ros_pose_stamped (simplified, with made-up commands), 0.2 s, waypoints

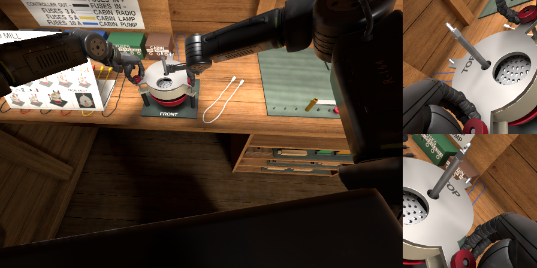R 611 -49 985, -1 1 -100, 100 -1 -1, 21, tips 12 22 104, 20 56 106, 5 55 105, -8 34 51, -17 33 46. L 652 151 986, -1 3 -100, -76 65 3, 21, tips 14 -20 105, 20 -54 105, 6 -55 105, -8 -33 51, -18 -33 46. Base. Camera 121 -10 1444, 49 -7 -87, -15 -99 0
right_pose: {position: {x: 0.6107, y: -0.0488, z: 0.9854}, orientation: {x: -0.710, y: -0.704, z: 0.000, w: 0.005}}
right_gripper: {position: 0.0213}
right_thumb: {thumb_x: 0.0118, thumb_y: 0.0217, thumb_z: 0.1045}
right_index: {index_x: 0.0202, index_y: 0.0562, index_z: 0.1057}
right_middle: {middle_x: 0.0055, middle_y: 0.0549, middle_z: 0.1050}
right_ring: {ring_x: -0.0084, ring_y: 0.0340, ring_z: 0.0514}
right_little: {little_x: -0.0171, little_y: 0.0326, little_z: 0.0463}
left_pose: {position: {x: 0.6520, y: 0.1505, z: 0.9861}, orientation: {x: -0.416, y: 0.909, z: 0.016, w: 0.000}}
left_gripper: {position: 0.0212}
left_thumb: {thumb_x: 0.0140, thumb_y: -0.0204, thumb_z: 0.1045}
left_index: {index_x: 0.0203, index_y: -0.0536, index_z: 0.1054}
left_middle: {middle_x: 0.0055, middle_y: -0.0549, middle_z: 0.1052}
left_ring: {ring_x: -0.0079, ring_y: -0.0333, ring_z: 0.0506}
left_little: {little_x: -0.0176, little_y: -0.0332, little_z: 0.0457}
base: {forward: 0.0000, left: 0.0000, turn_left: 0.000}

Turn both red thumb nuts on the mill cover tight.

right_pose: {position: {x: 0.6121, y: -0.0476, z: 0.9867}, orientation: {x: -0.827, y: -0.562, z: -0.002, w: 0.001}}
right_gripper: {position: 0.0066}
right_thumb: {thumb_x: 0.0151, thumb_y: 0.0369, thumb_z: 0.1003}
right_index: {index_x: 0.0188, index_y: 0.0480, index_z: 0.1036}
right_middle: {middle_x: 0.0052, middle_y: 0.0493, middle_z: 0.1028}
right_ring: {ring_x: -0.0084, ring_y: 0.0340, ring_z: 0.0497}
right_little: {little_x: -0.0172, little_y: 0.0327, little_z: 0.0450}
left_pose: {position: {x: 0.6529, y: 0.1523, z: 0.9861}, orientation: {x: -0.166, y: 0.986, z: 0.004, w: 0.002}}
left_gripper: {position: 0.0061}
left_thumb: {thumb_x: 0.0124, thumb_y: -0.0334, thumb_z: 0.1013}
left_index: {index_x: 0.0189, index_y: -0.0456, index_z: 0.1032}
left_middle: {middle_x: 0.0048, middle_y: -0.0473, middle_z: 0.1026}
left_ring: {ring_x: -0.0080, ring_y: -0.0334, ring_z: 0.0495}
left_little: {little_x: -0.0173, little_y: -0.0332, little_z: 0.0441}
base: {forward: -0.0001, left: 0.0000, turn_left: 0.000}
